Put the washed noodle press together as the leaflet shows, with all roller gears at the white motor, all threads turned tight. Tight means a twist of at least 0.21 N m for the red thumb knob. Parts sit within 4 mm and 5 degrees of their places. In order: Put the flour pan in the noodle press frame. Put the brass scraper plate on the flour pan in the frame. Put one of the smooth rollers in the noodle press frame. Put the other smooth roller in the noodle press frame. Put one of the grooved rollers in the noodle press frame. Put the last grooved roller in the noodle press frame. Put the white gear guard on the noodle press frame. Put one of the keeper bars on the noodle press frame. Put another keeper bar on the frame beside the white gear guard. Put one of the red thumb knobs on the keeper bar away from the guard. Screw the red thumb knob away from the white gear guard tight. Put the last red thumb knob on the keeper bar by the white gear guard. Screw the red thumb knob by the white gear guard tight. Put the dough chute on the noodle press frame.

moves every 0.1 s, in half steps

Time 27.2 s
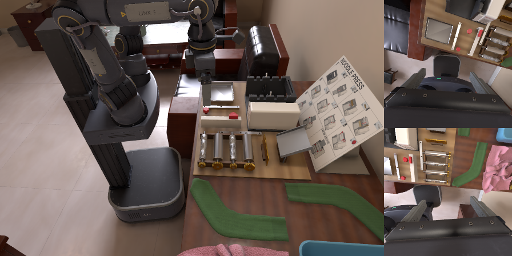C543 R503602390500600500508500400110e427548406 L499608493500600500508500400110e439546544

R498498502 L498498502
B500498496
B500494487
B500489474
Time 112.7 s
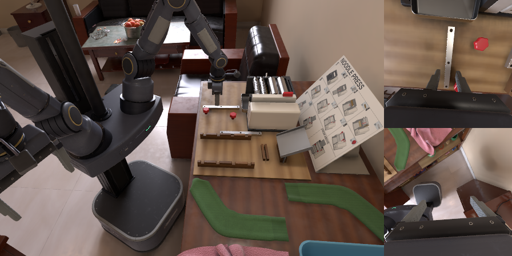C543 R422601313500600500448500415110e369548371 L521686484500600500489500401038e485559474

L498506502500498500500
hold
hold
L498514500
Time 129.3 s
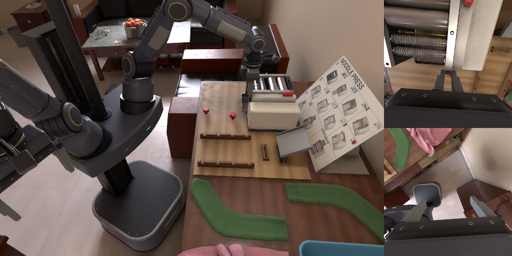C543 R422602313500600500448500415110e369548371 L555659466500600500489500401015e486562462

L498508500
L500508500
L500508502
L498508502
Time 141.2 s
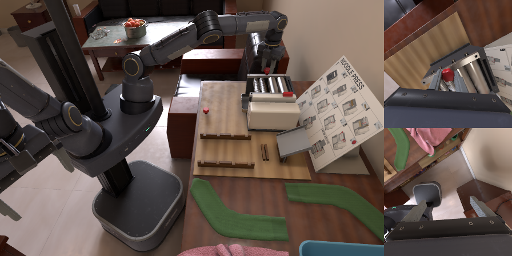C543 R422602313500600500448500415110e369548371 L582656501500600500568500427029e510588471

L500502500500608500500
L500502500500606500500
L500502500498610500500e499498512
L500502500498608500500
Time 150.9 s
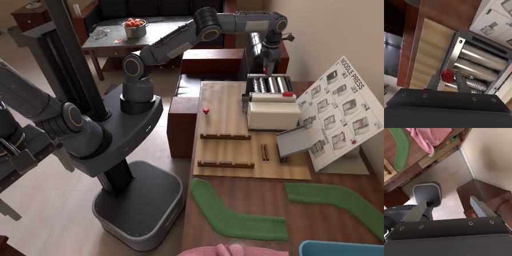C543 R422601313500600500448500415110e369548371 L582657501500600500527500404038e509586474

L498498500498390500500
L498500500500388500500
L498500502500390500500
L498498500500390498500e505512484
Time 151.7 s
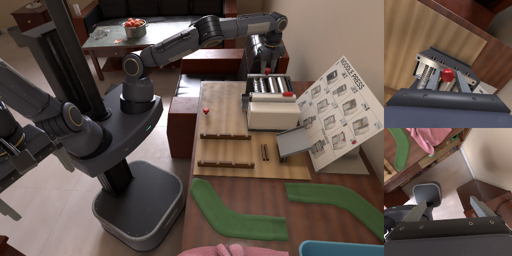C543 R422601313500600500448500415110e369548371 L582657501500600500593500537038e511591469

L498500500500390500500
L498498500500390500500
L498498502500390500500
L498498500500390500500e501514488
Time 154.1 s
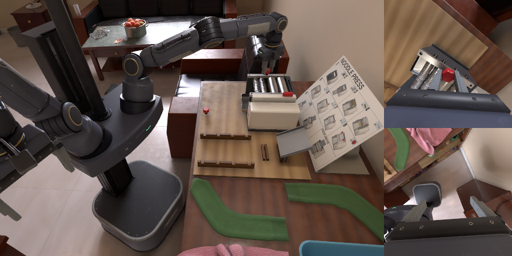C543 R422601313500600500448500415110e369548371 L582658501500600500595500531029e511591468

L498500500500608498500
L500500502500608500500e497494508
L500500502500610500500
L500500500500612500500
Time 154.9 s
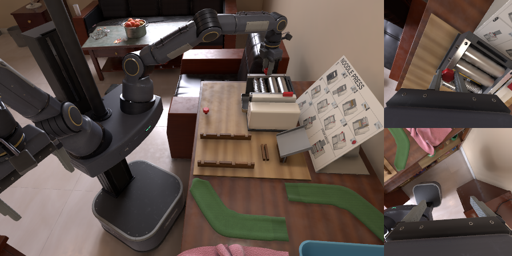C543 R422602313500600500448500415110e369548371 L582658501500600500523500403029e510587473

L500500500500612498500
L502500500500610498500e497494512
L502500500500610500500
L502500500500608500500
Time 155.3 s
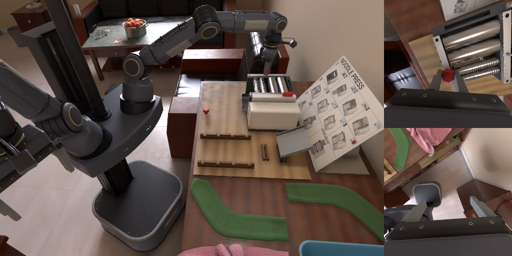C543 R422601313500600500448500415110e369548371 L582658501499600501443500418029e509585476

L502500498498610498500
L500500498498610498500e497492512
L500500498500608500500
L500500498500612500500
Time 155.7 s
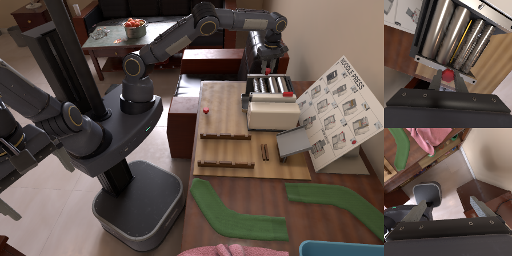C543 R422601313500600500448500415110e369548371 L582658501500600501401500486029e508583479

L500500498498610500500
L500500498498610500500
L500500498498606500510e499498512
L500500498498586500509
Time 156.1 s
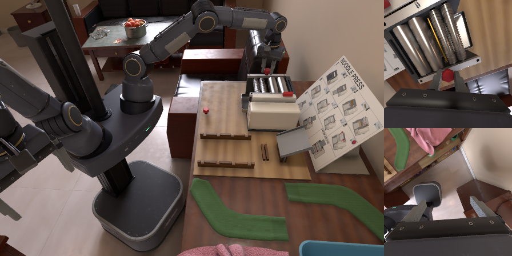C543 R422601313500600500448500415110e369548371 L582658501500600501421499561029e508582483

L500500498498554500500
L500500498498510500500
L498498500500468500500
L496498502500428500500
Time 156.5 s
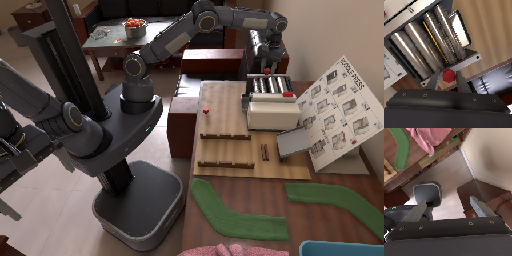C543 R422601313500600500448500415110e369548371 L582658501500600500419500559038e508582484

L496498500500402500500
L498498500500392500500e504508480
L498498500500392500500
L498498500500390500500
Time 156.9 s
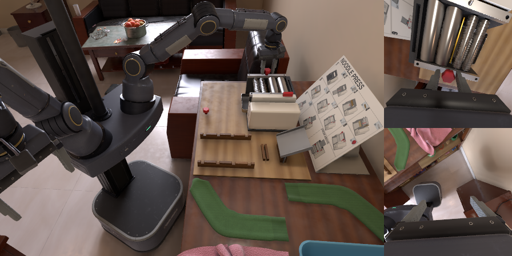C543 R422601313500600500448500415110e369548371 L582658501500600500402500482038e508583480

L498498500500392500500
L498498500500390500500e504510480
L498498500500390500500
L498498500500390500500
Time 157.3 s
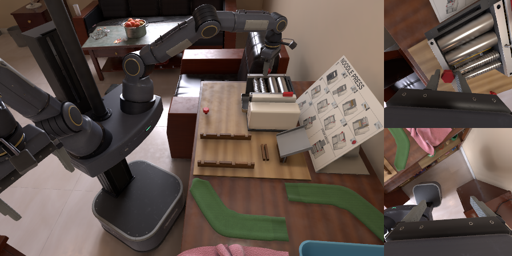C543 R422601313500600500448500415110e369548371 L582658501500600500448500415038e509584477

L498498502500390500500
L498500500500392500500
L498500500500392500500e504514482
L498498500500388500500
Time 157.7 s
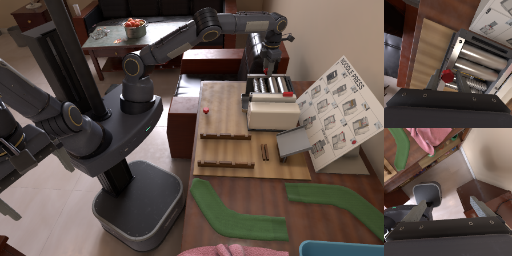C543 R422601313500600500448500415110e368548371 L582658501500600500527500404038e510586474

L498498500500388500500
L498498500500388500500
L498498502500390500500e505514486
L498498500500390500500
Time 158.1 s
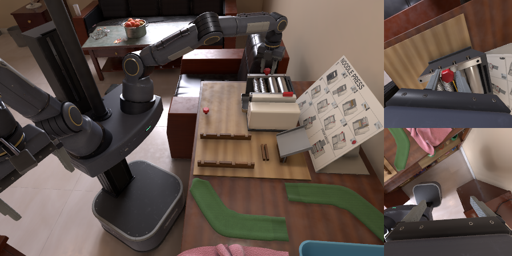C543 R422601313500600500448500415110e368548371 L582658501500600500590500456038e510589471

L498500500500390500500
L498498500500392498500
L498498500500390498500e505514488
L498498500500390500500
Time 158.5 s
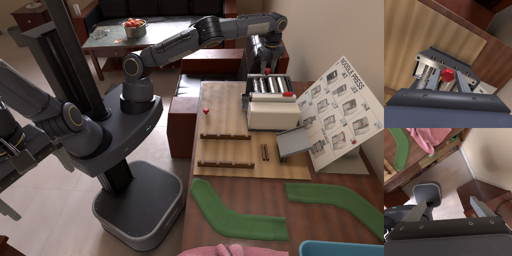C543 R422602313500600500448500415110e368548371 L582658501500600500593500537038e511591468

L498500500500390500500
L498498502500390500500
L498498502500388500500e505516490
L498500502500392500500
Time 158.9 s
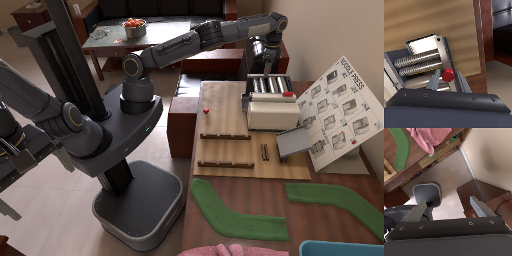C543 R422601313500600500448500415110e369548371 L582658501500600500536500593038e512594466

L498500500500396500485
L496498500500416500500
L498498500500444498500
L498498500500470498500
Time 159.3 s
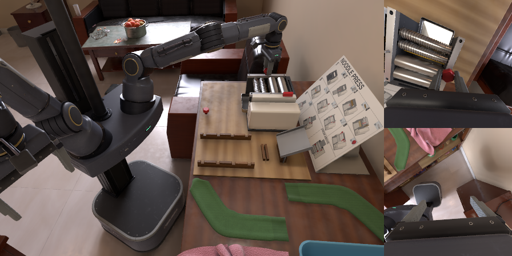C543 R422601313500600500448500415110e369548371 L582658501500600500481500598029e512595465

L498498500500492500500
hold
L498498500500502500493
L498498500500502500504
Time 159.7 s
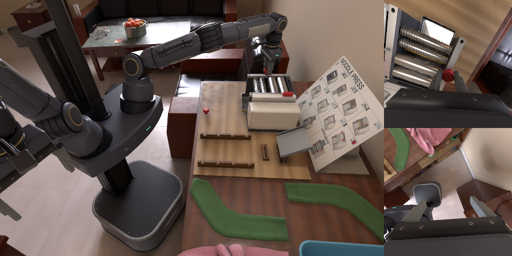C543 R422601313500600500448500415110e369548371 L582658501500600500480500598029e512595465

L498498500500500500500
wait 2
L498498500500520500500e502506498
L498498500500544500500
L498498500500572500500
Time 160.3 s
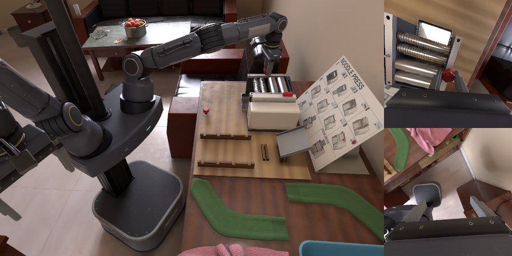C543 R422601313500600500448500415110e369548371 L582658501500600500491500600029e512595465

L498498500500596500500
L498498500500608500500e499494508
L498500500500610500500
L498500500500608500500
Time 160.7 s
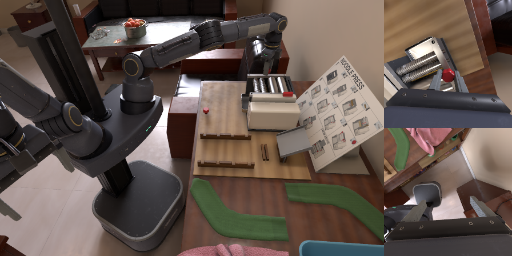C543 R422602313500600500448500415110e369548371 L582658501500600500567500575029e512593467

L498500500500610500500
L498500500500610500500e499492508
L498500500500610500500
L500500500500612500500
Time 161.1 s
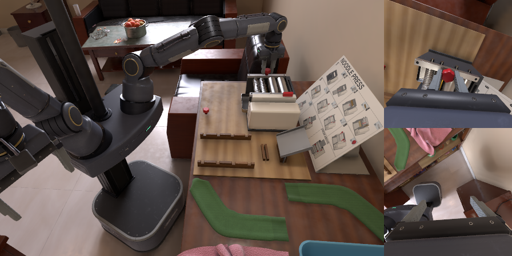C543 R422601313500600500448500415110e369548371 L582658501500600500600500501029e511590469

L500500500500610500500e499494510
L500500500500610500500
L500500500500610500500
L500500500500612500500
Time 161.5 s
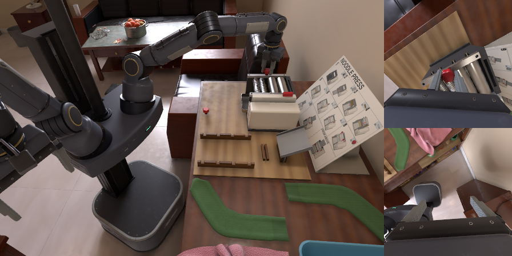C543 R422602313500600500448500415110e369548371 L582658501500600500568500426029e510588472

L500500500500608500500e499494512
L500500500500612500500
L500500500500610500500
L500500500500608500500e499496512
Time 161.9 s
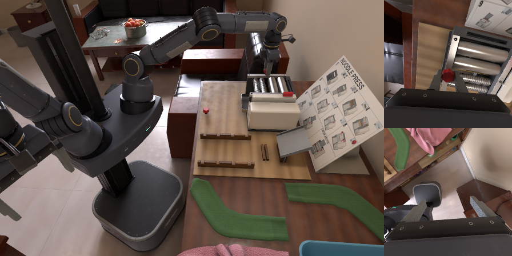C543 R422601313500600500448500415110e369548371 L582658501500600500492500400029e509585475

L500500500500610500500
L500500500500610500500
L500500498500610500500
L500500498500612500500e499496512
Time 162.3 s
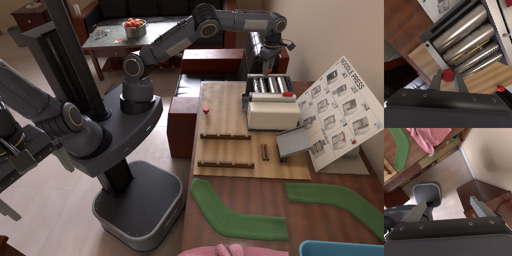C543 R422601313500600500448500415110e369548371 L582658501500600500420500439029e508584478

L500500498500610500500
L500500498498610500500
L500500498498610500500
L500500498500610500500
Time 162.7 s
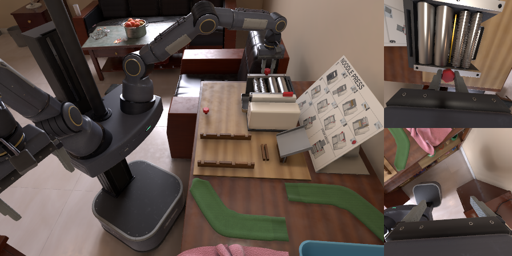C543 R422601313500600500448500415110e369548371 L582658501500600500401500517029e508582482

L500500498500608500510e499498510
L500500498500582500509
L500500498500552500500
L498500498500510500500
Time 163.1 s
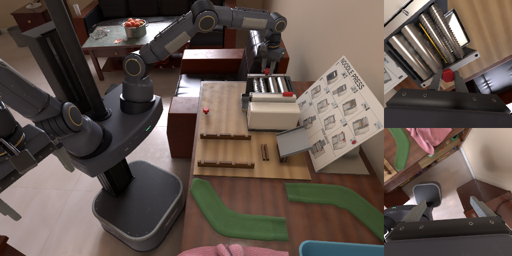C543 R422601313500600500448500415110e369548371 L582658501500600500430500571029e507582484

L498500498500468500500
L498498502500428500500
L498496502500404500500
L498498500500394500500e504508480
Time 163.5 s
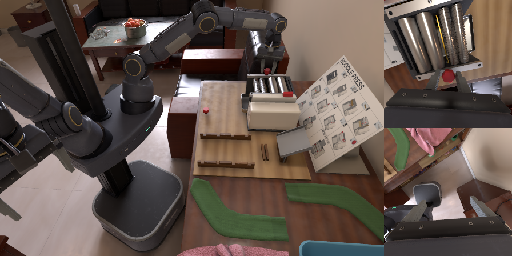C543 R422601313500600500448500415110e369548371 L582658501500600500405500532038e508582482

L498500498500392500500
L498500500500390500500
L498498502500390500500
L498498500500392500500e504510482
